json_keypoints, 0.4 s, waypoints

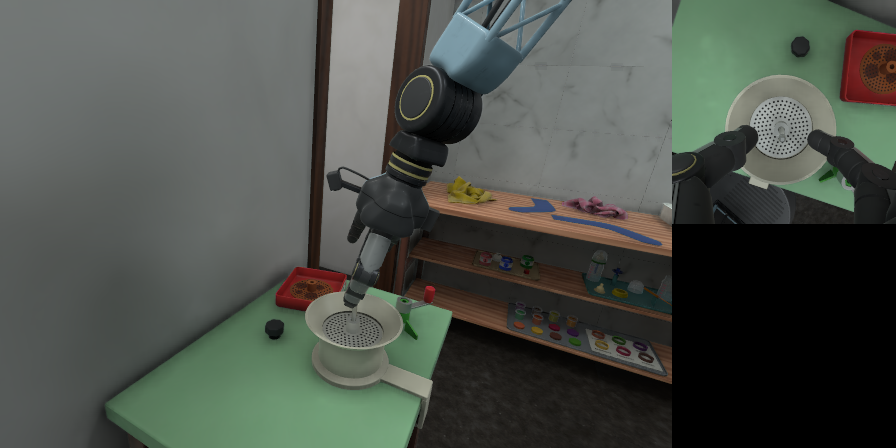R 571 269 955, 23 18 -96, 66 -75 2, 51, tips 0 -39 176, 30 124 157, 0 35 178, -30 124 157. Base. Camera 221 613 1216, 73 -60 -33, -62 -78 6
{"arm": {"points": [542.9, 247.1, 1069.8, 547.5, 295.5, 954.4, 594.6, 242.1, 955.9], "thumb": [0.0, -39.3, 176.1], "index": [30.3, 124.1, 157.0], "middle": [0.0, 35.2, 178.3], "ring": [-30.3, 124.3, 157.1]}, "base": [0.0, 0.0, 0.000]}

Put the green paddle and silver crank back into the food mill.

{"arm": {"points": [543.6, 197.4, 1085.8, 550.4, 248.8, 972.2, 598.7, 198.9, 973.8], "thumb": [0.0, -37.7, 176.3], "index": [30.3, 124.4, 156.8], "middle": [0.0, 35.6, 178.3], "ring": [-30.3, 124.0, 156.8]}, "base": [0.1, 0.0, 0.000]}
